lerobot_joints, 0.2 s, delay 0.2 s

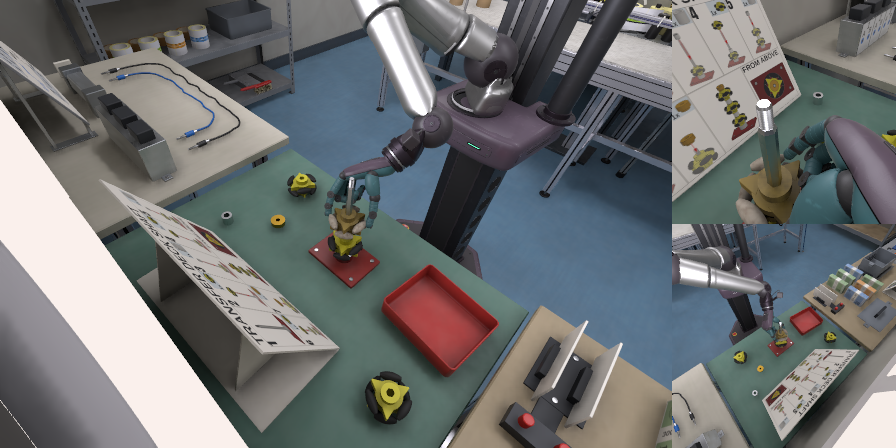R joints 42 64 68 131 46 -77 -6, 517 58 142, 52 33 -79, 53 -85 -1, 50, tips 15 2 125, 15 90 126, 7 44 72, -10 40 64, -21 39 58. Torso joints 697. Camera 852 410 655, -44 -51 -74, -79 61 4
{"j1.pos": 42.5, "j2.pos": 64.1, "j3.pos": 68.4, "j4.pos": 130.9, "j5.pos": 46.0, "j6.pos": -76.6, "j7.pos": -6.3, "grip.pos": 53, "thumb_x.pos": 15.0, "thumb_y.pos": 1.6, "thumb_z.pos": 124.8, "index_x.pos": 15.0, "index_y.pos": 90.0, "index_z.pos": 125.8, "middle_x.pos": 6.5, "middle_y.pos": 44.0, "middle_z.pos": 72.0, "ring_x.pos": -9.8, "ring_y.pos": 40.1, "ring_z.pos": 64.2, "little_x.pos": -21.1, "little_y.pos": 39.2, "little_z.pos": 58.4, "t1.pos": 696.6}

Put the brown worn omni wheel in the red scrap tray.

{"j1.pos": 45.1, "j2.pos": 59.6, "j3.pos": 73.7, "j4.pos": 131.4, "j5.pos": 52.1, "j6.pos": -75.1, "j7.pos": -9.2, "grip.pos": 36, "thumb_x.pos": 16.3, "thumb_y.pos": 24.0, "thumb_z.pos": 124.5, "index_x.pos": 16.2, "index_y.pos": 68.0, "index_z.pos": 124.9, "middle_x.pos": 6.5, "middle_y.pos": 44.0, "middle_z.pos": 68.2, "ring_x.pos": -9.8, "ring_y.pos": 40.0, "ring_z.pos": 59.8, "little_x.pos": -20.3, "little_y.pos": 39.7, "little_z.pos": 54.8, "t1.pos": 696.6}
